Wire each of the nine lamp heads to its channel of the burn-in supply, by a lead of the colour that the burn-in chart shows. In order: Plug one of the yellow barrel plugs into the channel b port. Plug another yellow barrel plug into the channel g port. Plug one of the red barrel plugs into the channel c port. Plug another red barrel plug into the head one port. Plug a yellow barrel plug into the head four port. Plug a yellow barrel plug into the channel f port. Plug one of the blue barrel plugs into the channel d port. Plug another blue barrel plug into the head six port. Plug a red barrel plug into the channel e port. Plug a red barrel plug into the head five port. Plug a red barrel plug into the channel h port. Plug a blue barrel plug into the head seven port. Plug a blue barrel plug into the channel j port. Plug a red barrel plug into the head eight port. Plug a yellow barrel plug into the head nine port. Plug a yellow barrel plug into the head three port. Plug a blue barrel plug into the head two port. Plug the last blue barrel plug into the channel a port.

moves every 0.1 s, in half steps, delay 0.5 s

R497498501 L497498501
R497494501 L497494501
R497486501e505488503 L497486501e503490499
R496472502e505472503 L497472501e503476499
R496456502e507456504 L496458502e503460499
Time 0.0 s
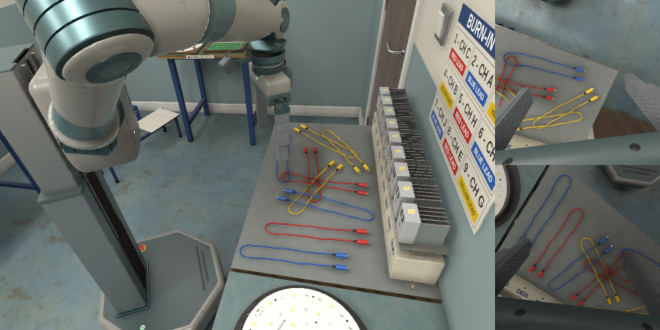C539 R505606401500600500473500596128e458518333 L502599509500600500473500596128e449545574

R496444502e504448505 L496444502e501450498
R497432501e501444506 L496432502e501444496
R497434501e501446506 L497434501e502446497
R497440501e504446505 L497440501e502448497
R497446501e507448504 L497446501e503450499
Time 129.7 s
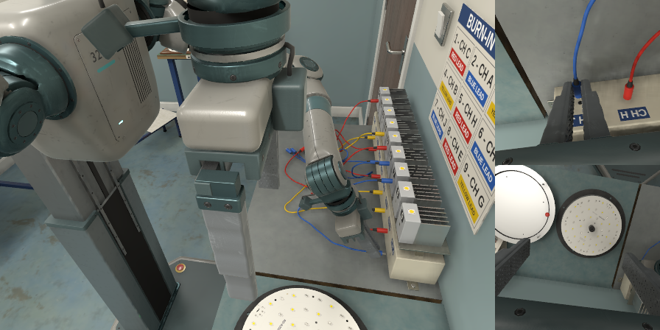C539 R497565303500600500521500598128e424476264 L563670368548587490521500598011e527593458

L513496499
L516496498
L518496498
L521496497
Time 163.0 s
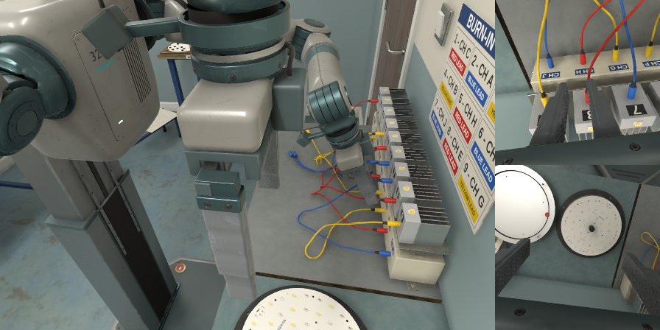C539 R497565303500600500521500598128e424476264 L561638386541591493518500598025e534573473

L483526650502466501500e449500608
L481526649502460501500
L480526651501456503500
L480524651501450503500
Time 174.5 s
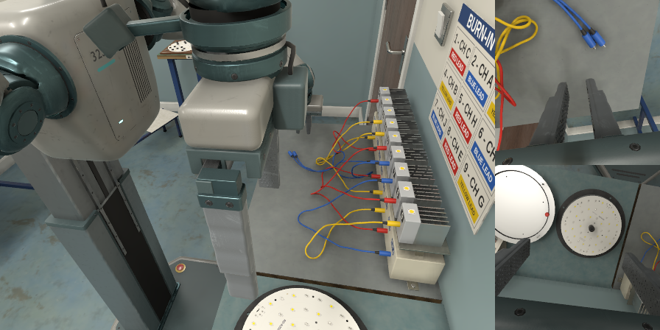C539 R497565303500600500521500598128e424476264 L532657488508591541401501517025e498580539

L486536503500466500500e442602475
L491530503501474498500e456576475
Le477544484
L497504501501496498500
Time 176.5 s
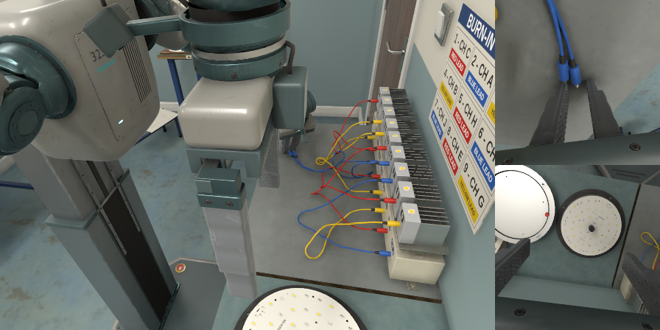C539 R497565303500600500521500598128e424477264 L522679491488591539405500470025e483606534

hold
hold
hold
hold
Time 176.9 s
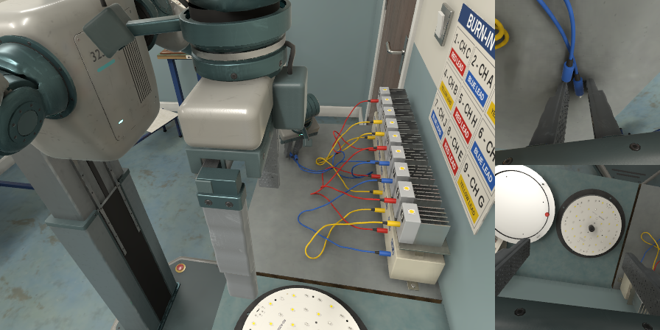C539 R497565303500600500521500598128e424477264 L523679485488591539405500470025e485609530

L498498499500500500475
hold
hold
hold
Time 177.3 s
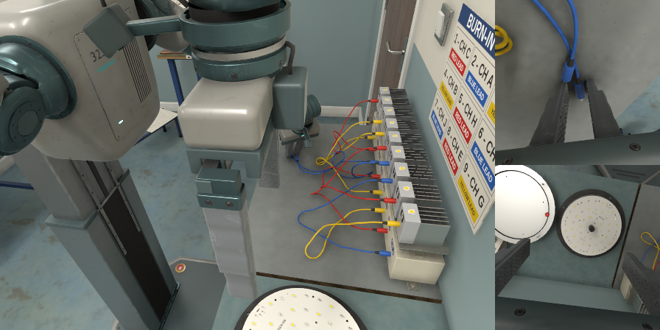C539 R497565303500600500521500598128e424477264 L524679484488591539405500470025e486609529

hold
hold
hold
hold
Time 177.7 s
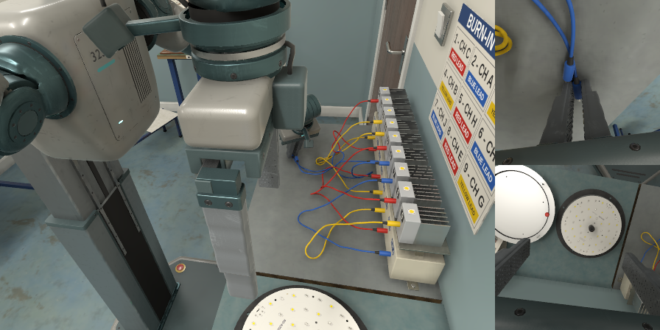C539 R497565303500600500521500598128e424477264 L524679484488591539405500470011e486609528

hold
hold
L498500503
hold
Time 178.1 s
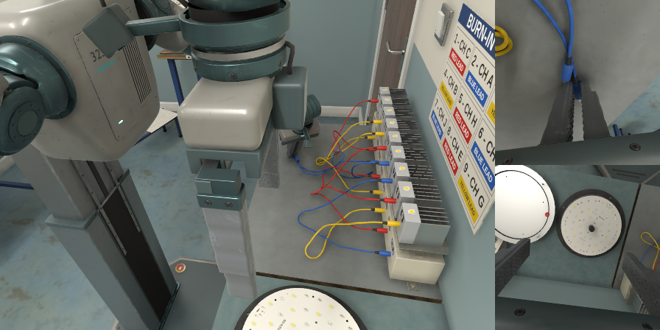C539 R497565303500600500521500598128e424477264 L524679484488591539405500470011e486609528

hold
L499480502500512500500
L501458503500522500500
L511436502500534500500e519464518
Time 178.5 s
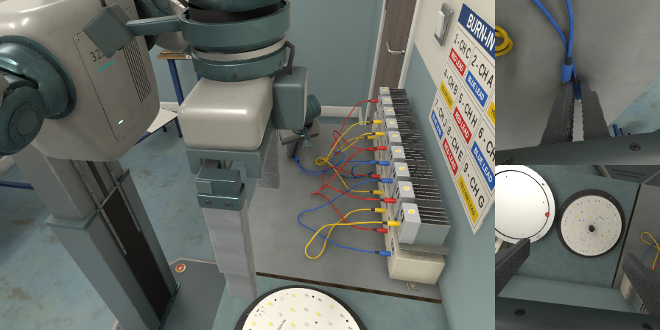C539 R497565303500600500521500598128e424477264 L524679484488591539405500470011e486609528

L521424505500540500500e525454520
L543410507500550500500
L563400511499562502500
L582394514497574501500e537410535
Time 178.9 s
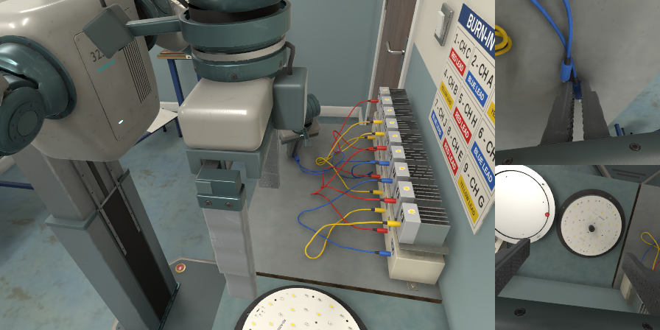C539 R497565303500600500521500598128e424477264 L524677484489591539404500473011e486609529

L594398518497584501500e532396541
L605416520497594501500e517398546
L610438519496600502500e500414546
L615462519496604502500e485436543
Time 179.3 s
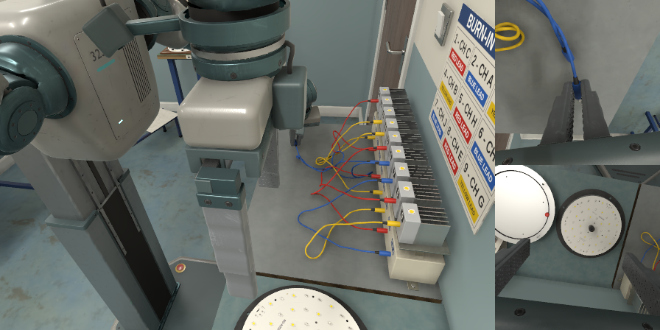C539 R497565303500600500521500598128e424476264 L529664485500591540400500498011e489602532

L615476519496606502500e479450539
L616482521497606501500
L615482519497604501500
L610482516497596501500
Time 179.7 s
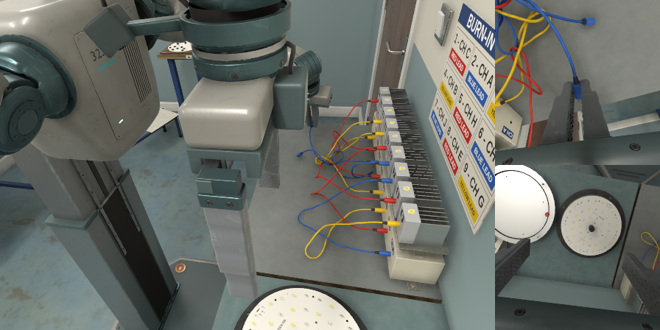C539 R497565303500600500521500598128e424476264 L545648488518592535412500547011e494586539

L601482511498586499500
L593490502498572499500
L584498494499560497500
L568504488501546498500
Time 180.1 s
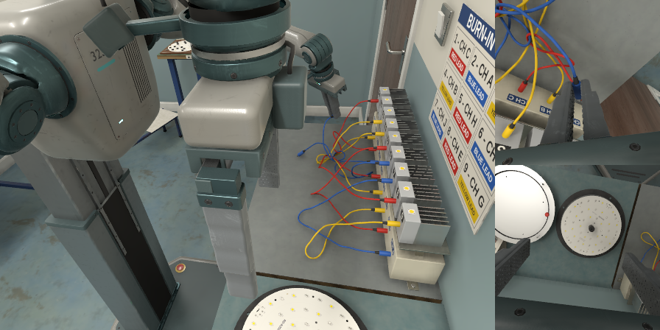C539 R497565303500600500521500598128e424476264 L565644491532593517456499590011e491576546

L551504489501532498500
L530502491501518498500
hold
hold
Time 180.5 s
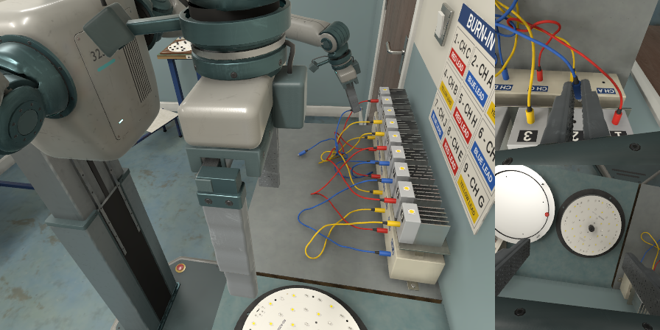C539 R497565303500600500521500598128e424476264 L582642493535594499504500600011e492571547

hold
hold
hold
hold
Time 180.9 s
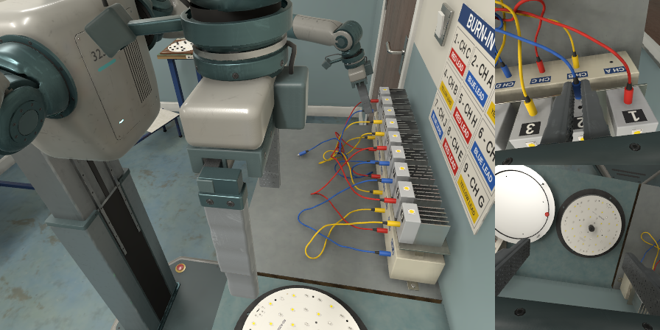C539 R498565303500600500521500598128e424476264 L591643491534594492522500598011e496573543

L504496498499504502500
L511496495498506503500
L516496494
L516496494
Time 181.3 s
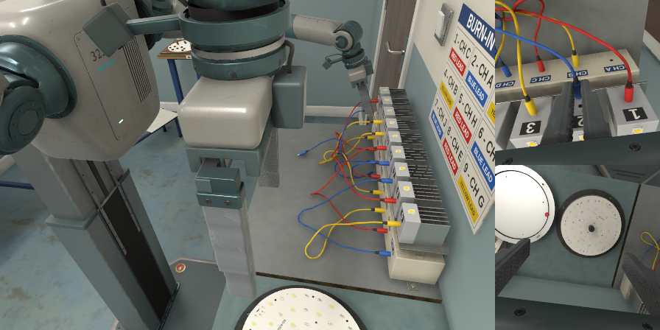C539 R497565303500600500521500598128e424476264 L591643491535593492522500598011e497573543

L515496496
L513496495
L515496496501500498500
L518494495
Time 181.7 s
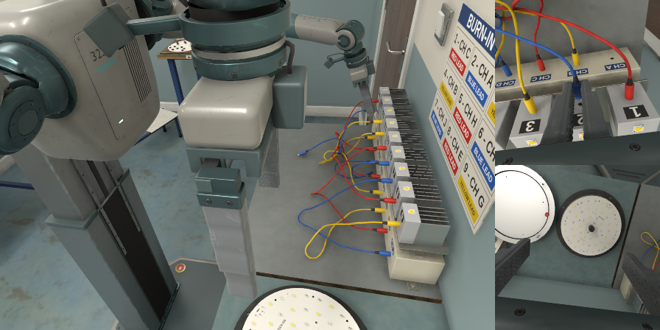C539 R497565303500600500521500598128e424476264 L593643491534594491524501597011e497573542

L519494493
L521494495
L519494493
hold
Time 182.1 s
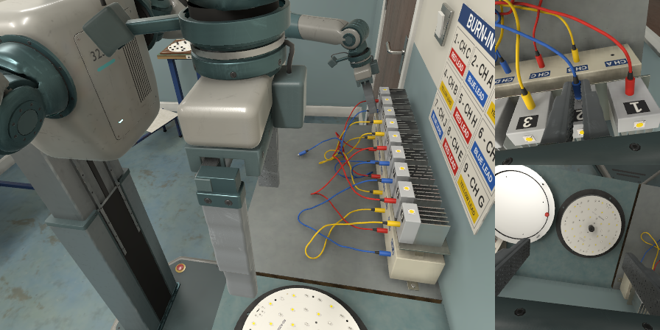C539 R497565303500600500521500598128e424476264 L595643490532594491525501597011e500574540

L504496498
L496498499
L493498500
hold
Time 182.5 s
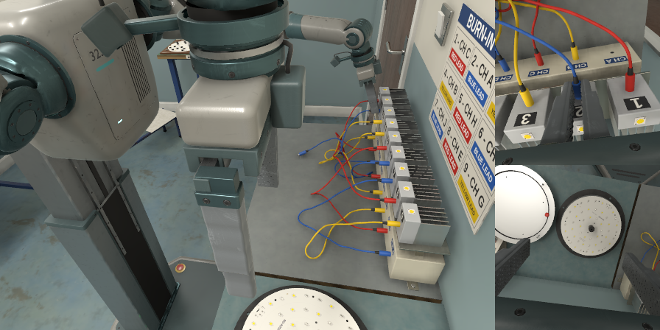C539 R497565303500600500521500598128e424476264 L596643490531595492524501597011e502574538

hold
hold
L494498498500500500511
hold
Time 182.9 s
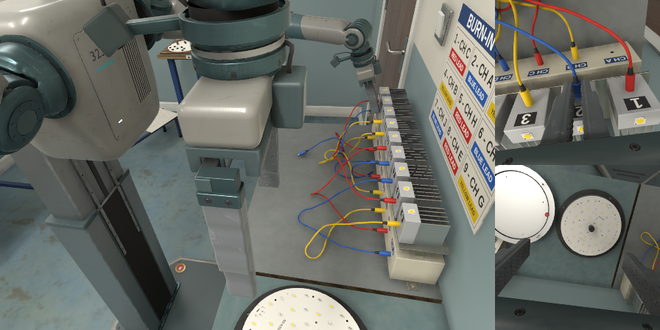C539 R497565303500600500521500598128e424476264 L596643490533594492524500597011e501574538

hold
hold
L492488502
L481470504
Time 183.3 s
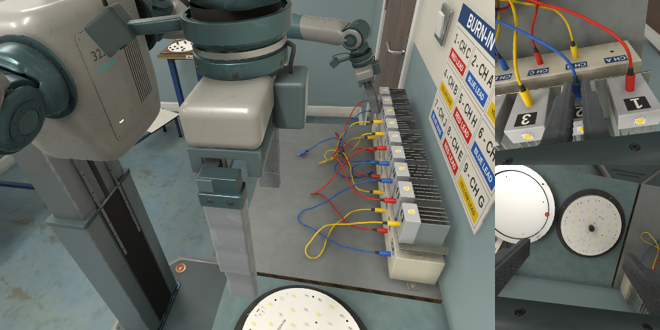C539 R498565303500600500521500598128e424476264 L596643490534594491524500597011e500574540

L461460505499500497500
L440466503498496496500e464474539
L415492498498494492503e445478550
L393522491496488488500
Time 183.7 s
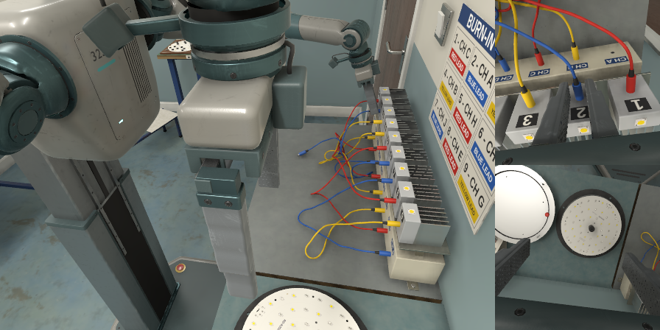C539 R497565303500600500521500598128e424476264 L595643490533594491524500597022e500574540

L375548485497486483500
L365558482496484481500
L361562481496484481500
L359560480495484479500
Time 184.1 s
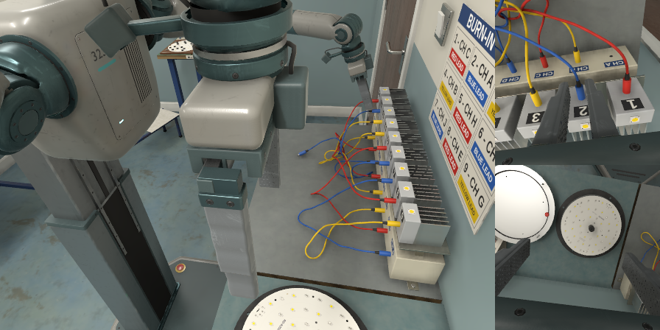C539 R497565303500600500521500598128e424476264 L589638491535593492523500597022e496571544

L361560481496484481500
L361560481496484481500
L377560482498486482500
L401560486498486484500
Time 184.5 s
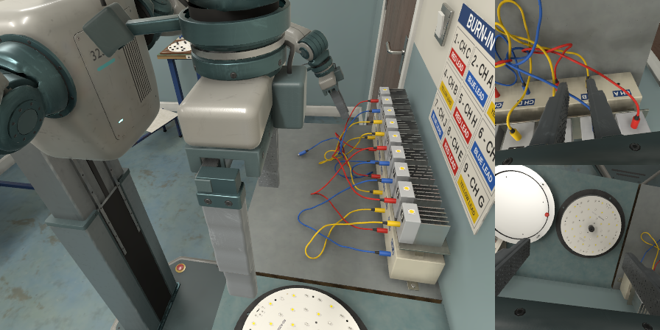C539 R497565303500600500521500598128e424476264 L568646488545589494514499599025e483569553

L435560490500488490500e488548489
L465556495499490494500
L485542497
L493524500
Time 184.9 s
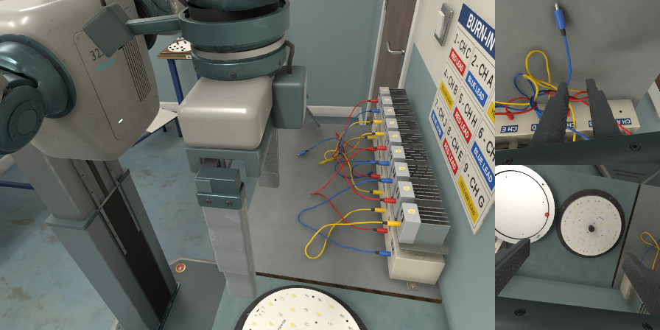C539 R497565303500600500521500598128e424476264 L545656485556583497505500600025e472571558

L496508499
hold
hold
hold
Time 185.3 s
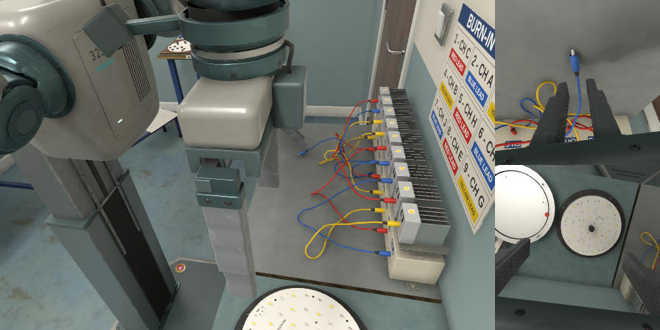C539 R497565303500600500521500598128e425476264 L534666484561579501498501600025e469578557

hold
hold
hold
L498498499
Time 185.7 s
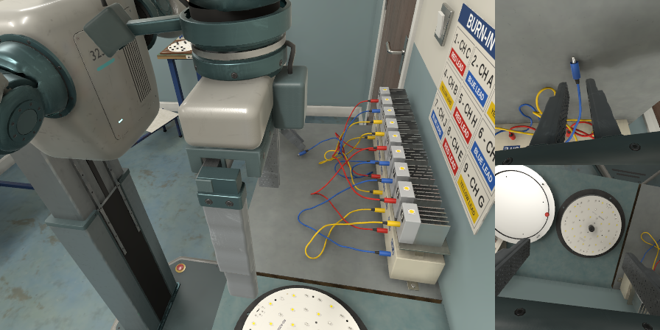C539 R497565303500600500521500598128e425476264 L533669484561579501498501600025e468580557

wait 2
L501514498502498501500
L503530499
L503542499
L502540501
L500534500
L499524502
L497514501
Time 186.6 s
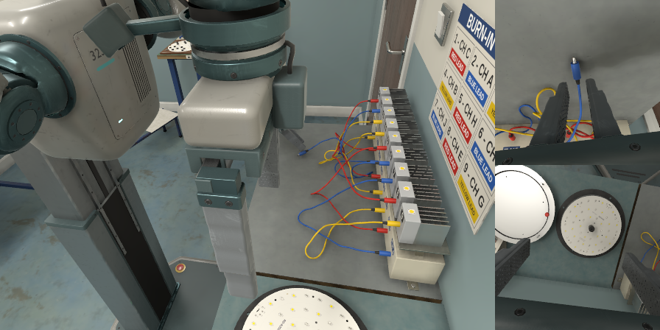C539 R497565303500600500521500598128e425476264 L534670483560580501497500600025e469581556

hold
hold
hold
L498498499502500501475
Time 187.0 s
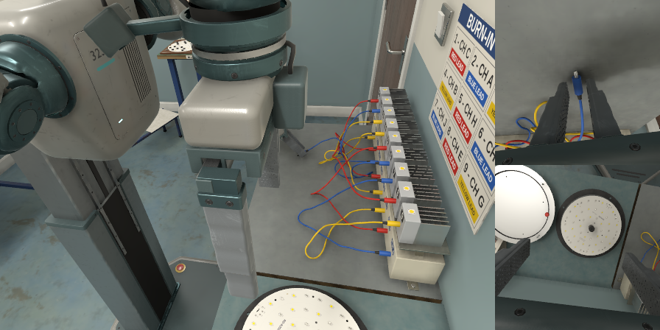C539 R497565303500600500521500598128e425476264 L534677484560580502497500600025e469586554

hold
hold
hold
hold
hold
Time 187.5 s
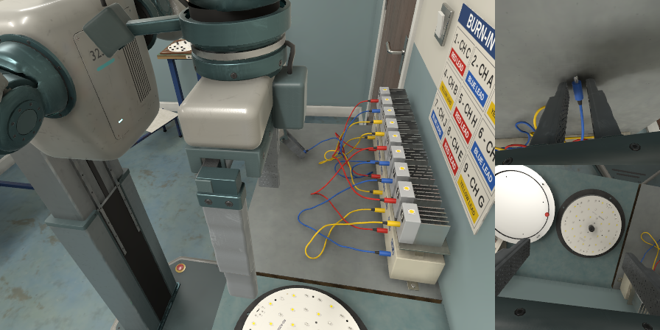C539 R497565303500600500521500598128e425476264 L534678484560580502497500600025e468587554

L502492511498516503500
L507484522498532506500
L513476535499554512500
L514472541502568516500
L515474539503570514500
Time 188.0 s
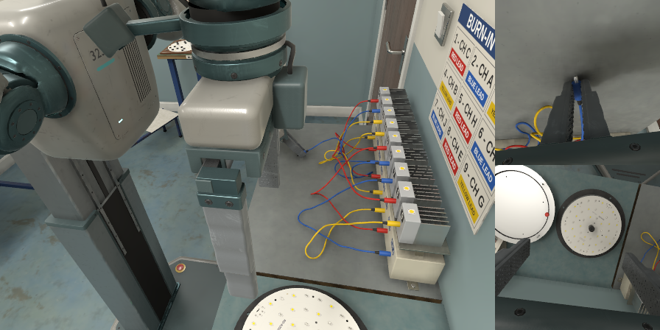C539 R497565303500600500521500598128e425476264 L534678483560580503497499600011e469587554

L516482533502562511500
L514490526502552508500
L515494524503548507500
L515496524504546505500
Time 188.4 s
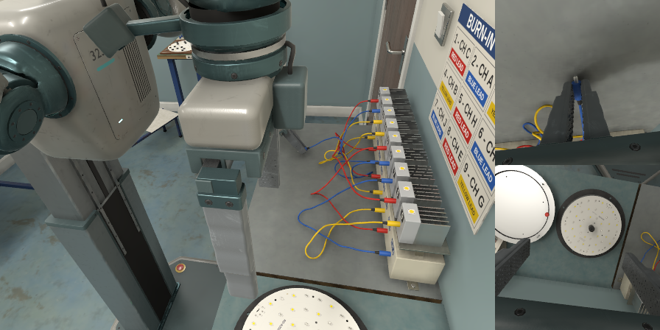C539 R497565303500600500521500598128e425476264 L536676487555583491517499599011e468578558

L513498523506546506500
L514498522506546506500
L514498522508548506500
L514498522508548506500
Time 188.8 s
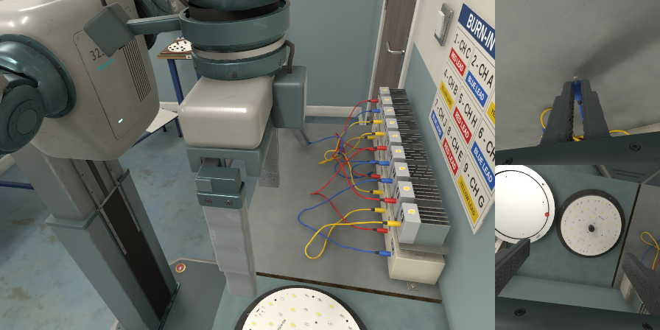C539 R497565303500600500521500598128e425476264 L538674493543587474551500586011e467564562

L514498526508554506500e531504487
L515500527508560506500
L519498532511566505500
L523502535514574505500
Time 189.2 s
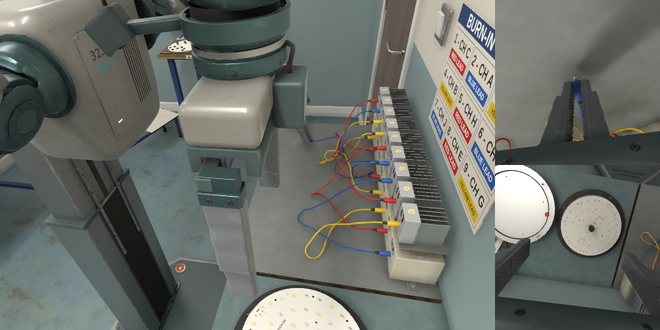C539 R497565303500600500521500598128e425476264 L541674497532589467572500569011e469561562

L526504537515580503500
L529512536516578501500
L531518533516568498500
L528522526514554497500
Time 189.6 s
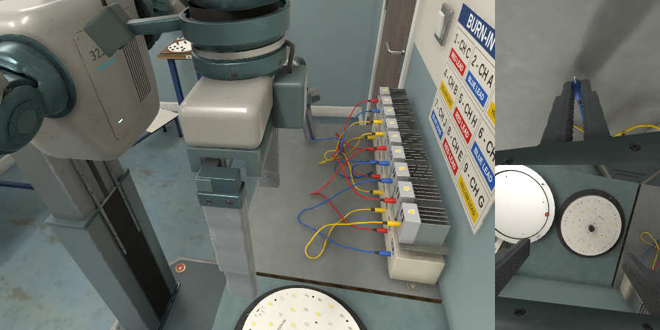C539 R497565303500600500521500598128e424476264 L544674502517591463590500543011e473561561

L524520518511542498500
L515514510508528498500
hold
hold
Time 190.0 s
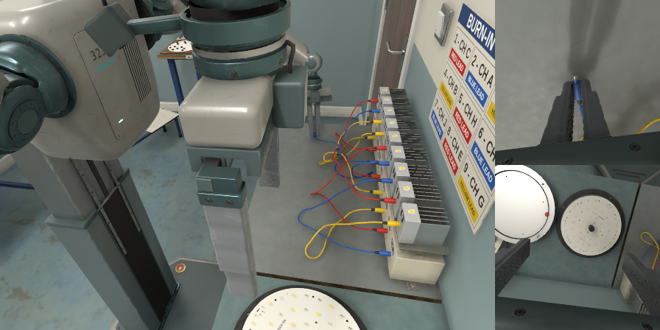C539 R497565303500600500521500598128e424476264 L549676508500595467600500499011e480565556

hold
L497498501
hold
hold
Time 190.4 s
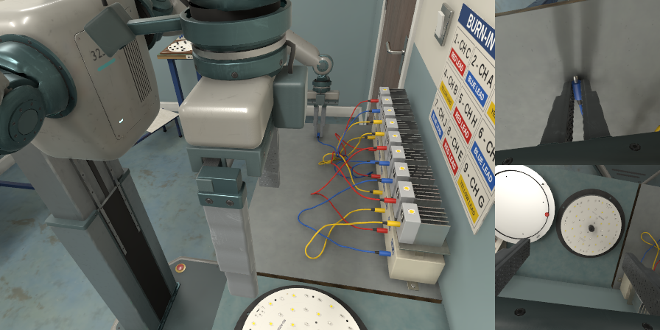C539 R497565303500600500521500598128e424476264 L553679511493596474597500475011e487570551

hold
hold
L497498501
hold
hold
L497498501500500500514
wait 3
L498490499500496500500
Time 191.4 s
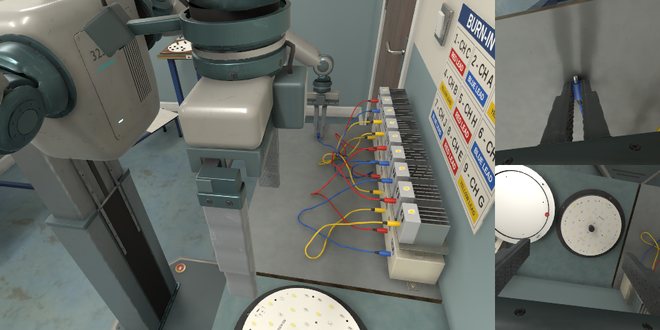C539 R497565303500600500521500598128e424476264 L553679512493596474597500474011e488570550

L498468499500488500500
L498450499503472499500
L498448496503448499500
L496458495503426499500e473464525
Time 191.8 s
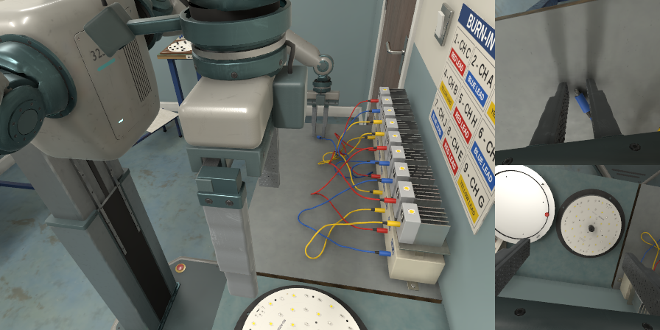C539 R497565303500600500521500598128e424476264 L553679512493596474597500475025e488570550

L499470494503408499500
L498480496502400501500
L499486494502398501500
L498488496502398501500
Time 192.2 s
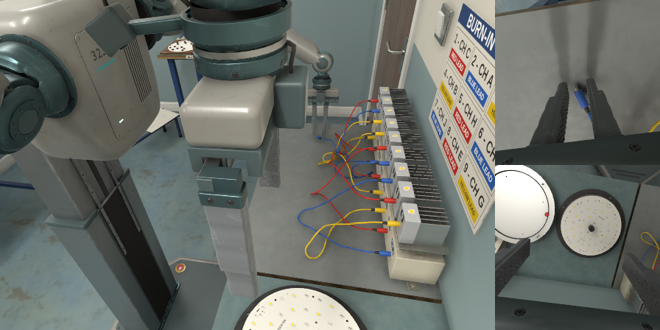C539 R498565303500600500521500598128e424476264 L553675512495597474598500481025e486568552

L498486496502400501500
L498486496502400501500
L497486493501400503500
L498488496500400500500
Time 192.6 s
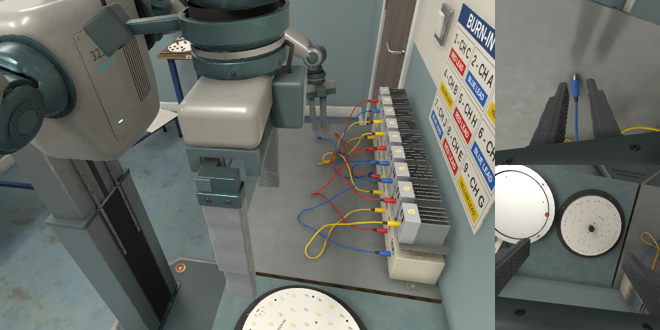C539 R497565303500600500521500598128e424476264 L553670511507597477596500529025e480562557

L498490496498398499500
L497494498499398494500
L498498499500398490500
L498500499503400485500
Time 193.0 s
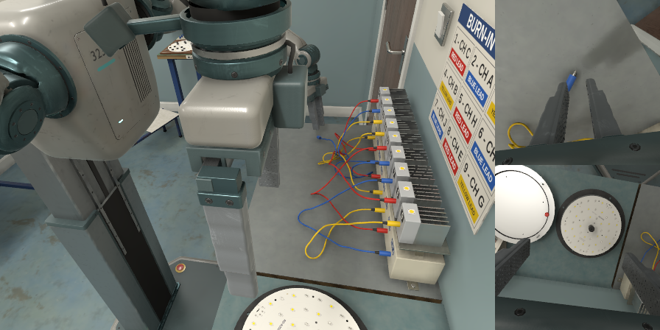C539 R497565303500600500521500598128e424476264 L553668511518597486563500578025e477561558

L500502500506398480500
L499504502510396478500
L499504502515390478500e552556455
L499504502518384481500
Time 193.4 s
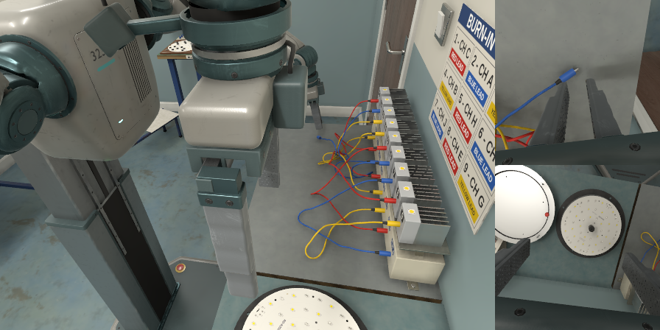C539 R497565303500600500521500598128e424476264 L553667510523597498508500600025e478562558

L499502502521380483500
L497502501523384487500
L494502501524396492500e573562414
L493502500519420496500
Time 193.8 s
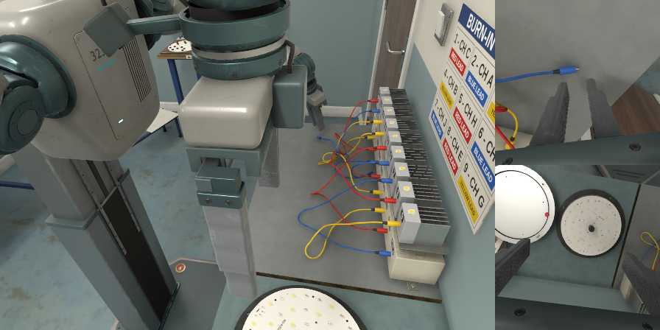C539 R497565303500600500521500598128e424476264 L553667511528595517450499587025e481567555

L496500499513446499500
L494500498507472500500
L496498499
hold
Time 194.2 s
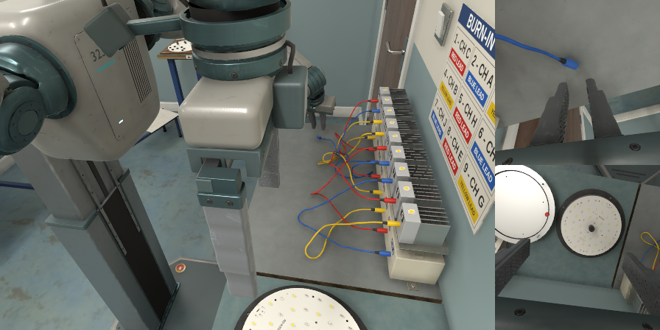C539 R497565303500600500521500598128e424477264 L553668511516589543406500535025e492579544

hold
hold
hold
hold
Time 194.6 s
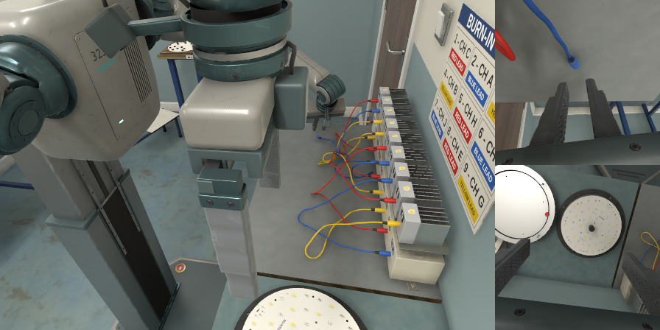C539 R498565303500600500521500598128e424476264 L553669511499584554400500498025e499585535

L499502494484496499500
L501508488468492498500
L501514481447486496500
L501518477438484495500
L502522479444486494500
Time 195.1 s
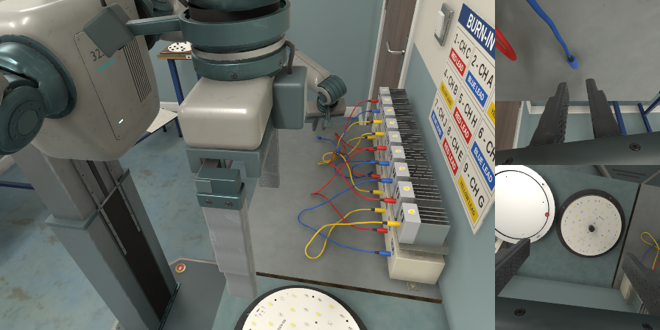C539 R497565303500600500521500598128e424476264 L552669511498584554400500497025e500585534

L501528484458490494500
L500530490475496495500
L499526494
L499516497
